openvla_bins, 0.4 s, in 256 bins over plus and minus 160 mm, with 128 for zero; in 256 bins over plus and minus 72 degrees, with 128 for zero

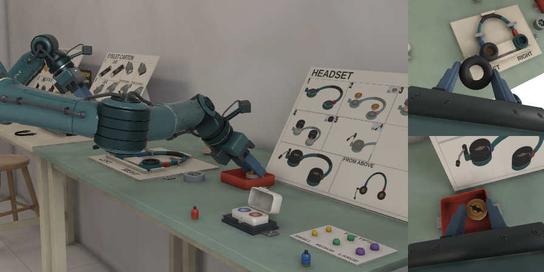R 114 77 1302, 62 61 49, 53 13 -84, 38. L -307 -81 1570, 60 78 16, 2 18 -98, 58. Camera 349, 1 -98 -18

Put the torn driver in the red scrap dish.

128 128 128 128 128 128 114 128 128 128 128 128 128 114
